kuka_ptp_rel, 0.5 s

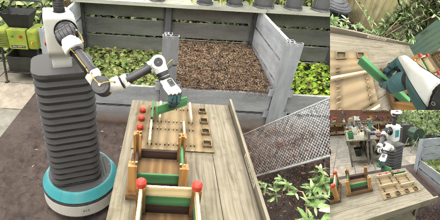R joints 28 46 87 13 -95 52, 473 -592 245, 0 0 -100, 46 -89 0, 7, tips 16 33 125, 21 56 126, 4 54 125, -12 51 122, -27 51 109. Torso joints 457. Base. Camera -39 -1827 1045, 30 79 -53, 94 -32 5

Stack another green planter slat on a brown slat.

PTP_REL {A1 -0.36, A2 9.14, A3 -8.17, A4 2.37, A5 -2.91, A6 12.59}
GRIP(0.0)
SET_thumb({thumb_x -1.7, thumb_y -0.8, thumb_z 1.0})
SET_middle({middle_x 0.6, middle_y 1.7, middle_z 1.3})
